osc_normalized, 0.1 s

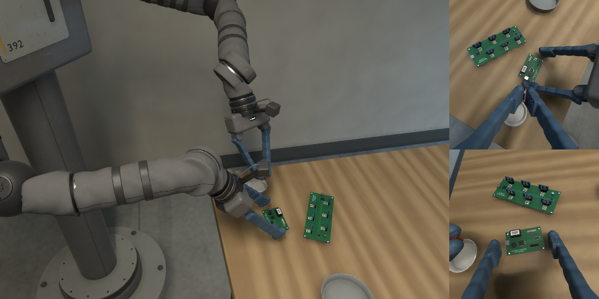R 692 67 785, 46 47 -75, 70 -71 -2, 84. L 638 128 849, 45 -23 -86, -46 -89 -1, 3. Camera 874 -463 1435, -39 67 -63, 86 50 0

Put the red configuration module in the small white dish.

[0.002, 0.002, 0.065, 0.001, -0.016, 0.000, -0.35, -0.027, 0.031, -0.043, -0.003, 0.004, 0.028, 1.00]
